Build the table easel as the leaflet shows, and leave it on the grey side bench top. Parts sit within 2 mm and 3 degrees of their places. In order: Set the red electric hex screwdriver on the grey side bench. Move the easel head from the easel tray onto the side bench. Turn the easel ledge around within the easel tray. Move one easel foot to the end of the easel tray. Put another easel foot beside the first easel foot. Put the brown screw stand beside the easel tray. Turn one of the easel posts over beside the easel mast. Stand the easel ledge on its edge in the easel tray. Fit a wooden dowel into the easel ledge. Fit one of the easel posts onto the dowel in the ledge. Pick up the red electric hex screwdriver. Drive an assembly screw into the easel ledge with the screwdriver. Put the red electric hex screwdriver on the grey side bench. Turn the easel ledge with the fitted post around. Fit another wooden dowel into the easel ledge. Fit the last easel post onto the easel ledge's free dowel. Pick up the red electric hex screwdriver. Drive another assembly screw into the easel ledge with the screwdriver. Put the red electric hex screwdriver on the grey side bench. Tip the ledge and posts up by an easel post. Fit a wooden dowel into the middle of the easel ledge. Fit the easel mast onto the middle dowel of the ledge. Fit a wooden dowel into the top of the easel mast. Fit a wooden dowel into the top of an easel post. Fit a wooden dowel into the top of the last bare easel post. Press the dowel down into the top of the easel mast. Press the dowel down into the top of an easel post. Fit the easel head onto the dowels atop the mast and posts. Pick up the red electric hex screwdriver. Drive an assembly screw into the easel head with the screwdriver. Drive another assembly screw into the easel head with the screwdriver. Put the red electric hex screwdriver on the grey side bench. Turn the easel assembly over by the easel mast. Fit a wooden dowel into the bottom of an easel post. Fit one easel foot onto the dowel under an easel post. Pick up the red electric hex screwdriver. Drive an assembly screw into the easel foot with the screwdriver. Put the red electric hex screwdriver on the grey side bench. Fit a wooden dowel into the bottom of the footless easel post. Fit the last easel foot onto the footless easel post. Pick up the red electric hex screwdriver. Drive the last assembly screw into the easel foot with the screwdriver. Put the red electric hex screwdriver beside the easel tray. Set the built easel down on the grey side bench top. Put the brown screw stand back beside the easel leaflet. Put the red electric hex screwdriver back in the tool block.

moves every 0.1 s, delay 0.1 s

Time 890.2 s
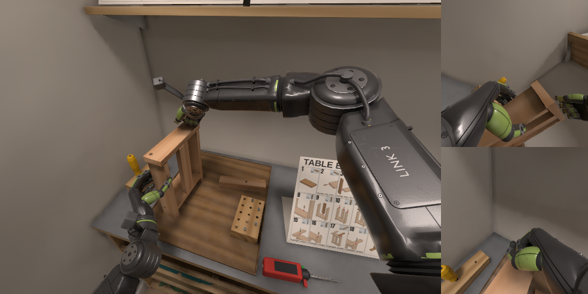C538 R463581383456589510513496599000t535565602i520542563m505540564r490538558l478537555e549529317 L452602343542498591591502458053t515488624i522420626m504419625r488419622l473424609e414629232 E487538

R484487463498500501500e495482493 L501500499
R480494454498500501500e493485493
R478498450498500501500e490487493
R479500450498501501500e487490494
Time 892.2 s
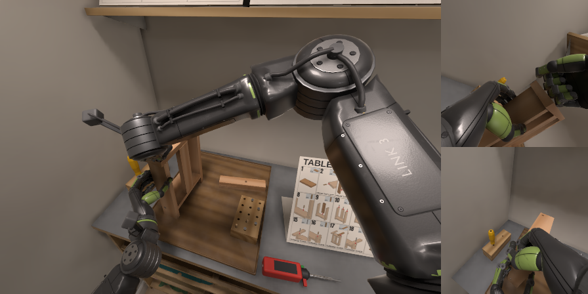C538 R444586341454589508514499599000t535565602i520542563m505540564r490537558l478537554e536521313 L452602344542498591591502458053t515488624i521420626m504419625r487419622l473424609e414629233 E487538

R501514497
R501515497r500501501
R501517497
R500518496
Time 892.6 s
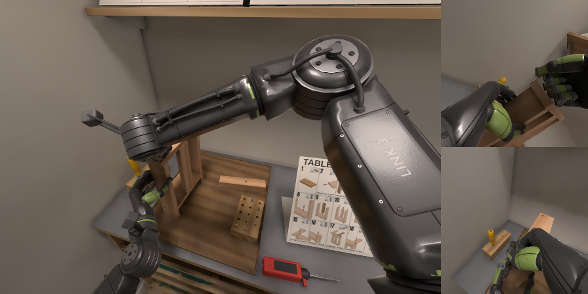C538 R444586341455589508514498599000t535565602i520542563m505540564r490537558l478537554e535521313 L452602344542498591591502459053t515488624i521420626m504419625r487419622l473424609e414629233 E487538

R500519496
R500520496
R500521496
R500523496r501502501
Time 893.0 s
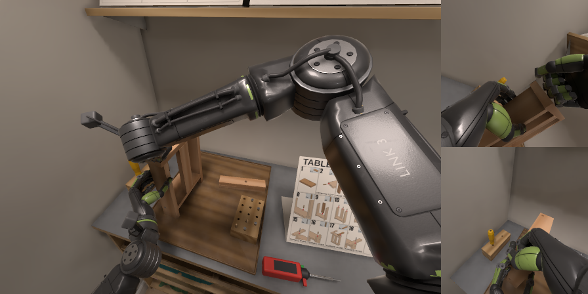C538 R444586341455589509514497599000t535565602i520542563m505540564r490537558l478537554e535521313 L452602344541498591591502459053t515488624i521420626m504419625r487419622l473424609e414629233 E487538

R500524496
R500526496
R500500502500500500500
Rr501501502
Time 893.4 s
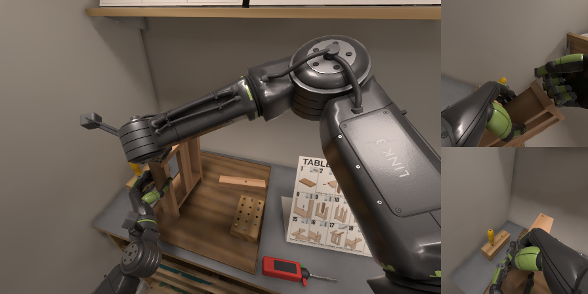C538 R444586341457590509514496599000t535565602i520542563m505540564r490538558l478537554e534520313 L452602344542498591591502458053t515488624i521420625m504419625r487419622l473424609e414629233 E487538

hold
Rr500499500
hold
Rr499499499
